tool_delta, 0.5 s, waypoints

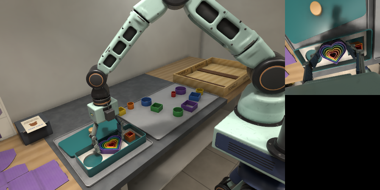R -160 498 597, 1 100 0, 75 -1 66, 98. Base. Camera 535, -2 44 90, 100 6 0

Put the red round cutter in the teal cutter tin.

R500500499500500500512
